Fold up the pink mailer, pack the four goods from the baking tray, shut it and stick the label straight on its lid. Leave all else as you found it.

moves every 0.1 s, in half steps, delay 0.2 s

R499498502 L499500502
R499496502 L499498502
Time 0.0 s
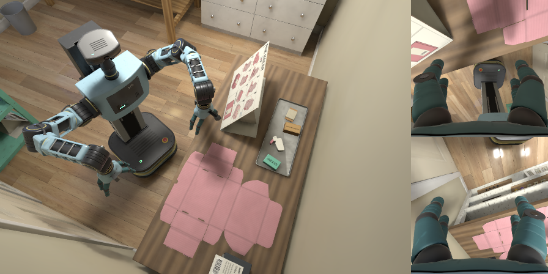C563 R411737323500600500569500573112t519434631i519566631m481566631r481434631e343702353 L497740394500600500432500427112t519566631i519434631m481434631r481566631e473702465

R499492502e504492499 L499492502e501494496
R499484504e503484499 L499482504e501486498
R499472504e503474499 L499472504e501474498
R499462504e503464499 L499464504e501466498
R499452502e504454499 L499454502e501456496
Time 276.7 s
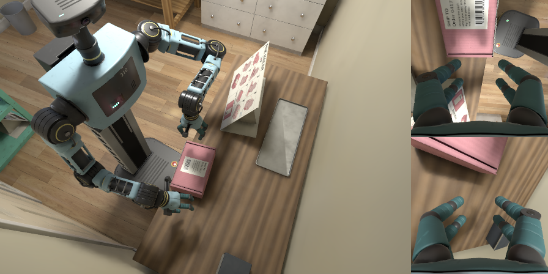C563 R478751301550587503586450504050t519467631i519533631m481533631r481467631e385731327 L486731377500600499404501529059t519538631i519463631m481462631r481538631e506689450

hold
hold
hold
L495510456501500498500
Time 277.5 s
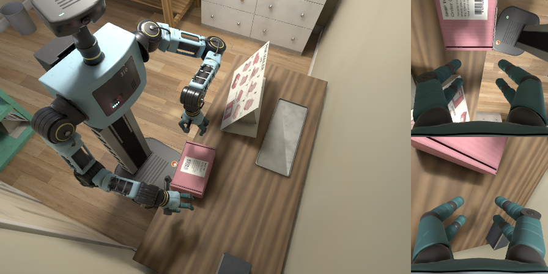C563 R478751301550587502586450504050t519467631i519533631m481533631r481467631e385731327 L487731380500600500404500529059t519538631i519463631m481462631r481538631e506689450

L484582382496500492500
L487588412494500492500e469524425
L490586445e474524454
L496572472495500494500
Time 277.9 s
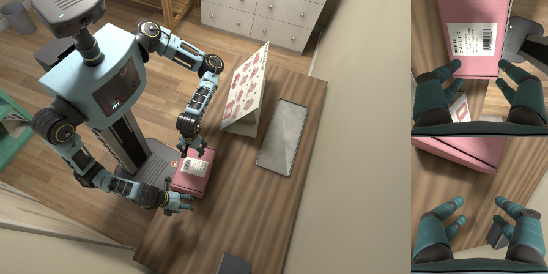C563 R478751301550587502586450504050t519467631i519533631m481533631r481467631e385731327 L485742356503600500404503528059t519538631i519462631m481462631r481538631e503694429

L497558489
L499550497
L497548501
L499536502
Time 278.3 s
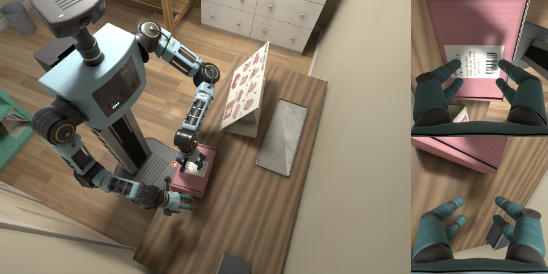C563 R478751301550587502586450504050t519467631i519533631m481533631r481467631e385731327 L484754348506600499404506528059t519538631i519462631m481462631r481538631e499697423

hold
hold
L499506502
L499478502
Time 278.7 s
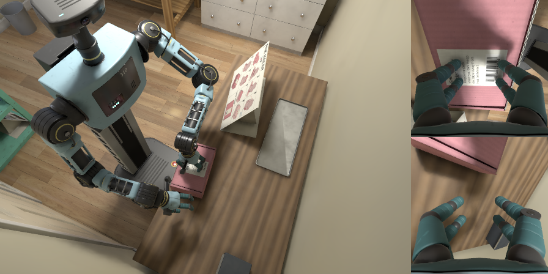C563 R478751301550587502586450504050t519467631i519533631m481533631r481467631e385731327 L484759348506600498404506528058t518537631i519462631m481462631r481538631e498699423

L499450502
L499446502t500501500
L499462504
hold
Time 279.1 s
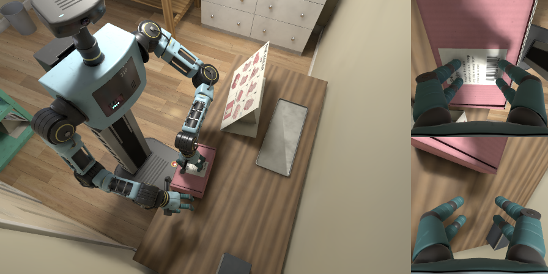C563 R478751301550587503586450504050t519467631i519533631m481533631r481467631e385731327 L484757348506600498404506528059t519538631i519462631m481462631r481538631e498699423

hold
hold
hold
L500452519499500502500
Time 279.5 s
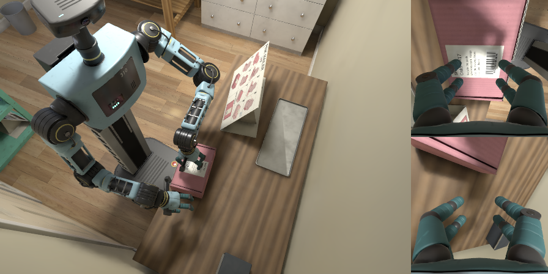C563 R478751301550587502586450504050t519467631i519533631m481533631r481467631e385731327 L484752348507600498404507528060t519538631i519462631m481462631r481538631e499697423

L504406541501500504500e528464532
L509382578502500507500
L516392610504500508500
L518416638503500509500
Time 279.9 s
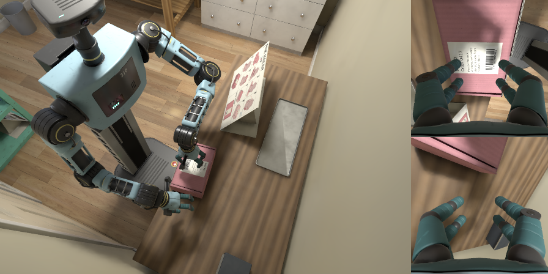C563 R478751301550587503586450504050t519467631i519533631m481533631r481467631e385731327 L484747350506600498404506528060t519538631i519462631m481462631r481538631e501696425

L520438644504500508500
L514462611
L507480565505500504500
L501492525
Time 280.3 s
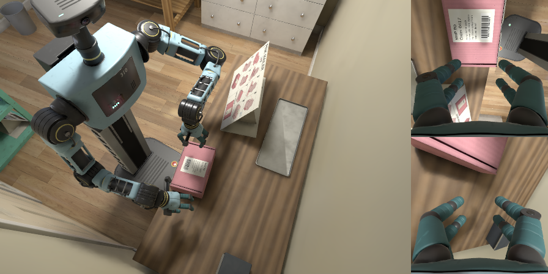C563 R478751301550587503586450504050t519467631i519533631m481533631r481467631e385731327 L487731369502600498404502528060t519539631i519462631m481462631r481538631e506690442

hold
hold
hold
hold
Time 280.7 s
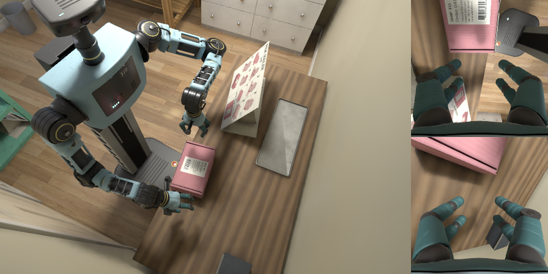C563 R478751301550587502586450504050t519467631i519533631m481533631r481467631e385731327 L488729377500600500404500528060t519539631i519462631m481462631r481538631e507689450

hold
hold
hold
hold
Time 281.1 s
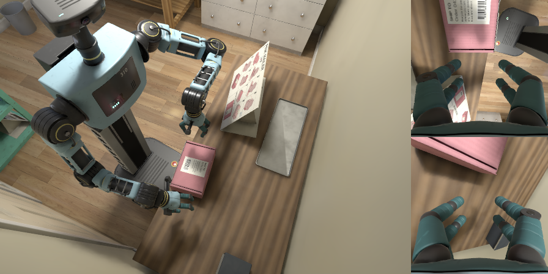C563 R478751301550587502586450504050t519467631i519533631m481533631r481467631e385731327 L488729377500600500404500528060t519539631i519462631m481462631r481538631e507689449

hold
hold
hold
hold
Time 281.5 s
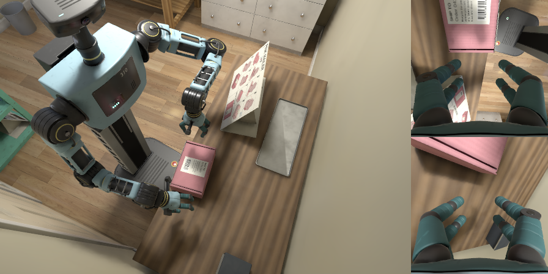C563 R478751301550587502586450504050t519467631i519533631m481533631r481467631e385731327 L488729377500600500404500528060t519539631i519462631m481462631r481538631e507689449

hold
hold
hold
hold
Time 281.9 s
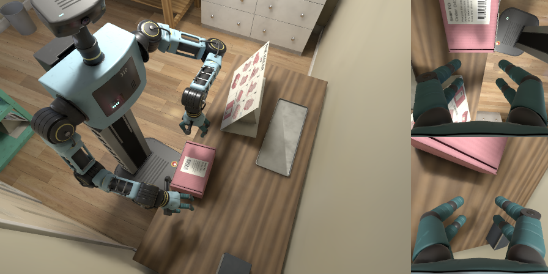C563 R478751301550587502586450504050t519467631i519533631m481533631r481467631e385731327 L488729377500600500404500528060t519539631i519462631m481462631r481538631e507689449

done
